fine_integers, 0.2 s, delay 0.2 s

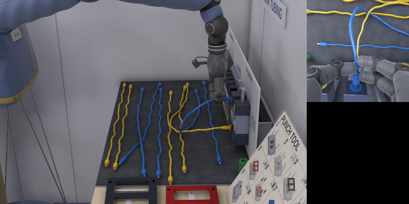R 919 -286 165, 4 0 -100, 0 100 0, 1, tips 0 -13 159, 15 8 160, -15 13 159. Base. Camera 774 -1792 821, -5 91 -40, 100 4 -3
91856,-28555,16521,-31,31010,-31,124,0,-1339,15865,1517,784,16045,-1517,1286,15925,0,0,0

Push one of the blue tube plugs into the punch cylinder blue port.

92200,-28621,16594,-22,31008,-31,0,0,-756,15576,1517,289,15750,-1517,895,15839,17,1,3
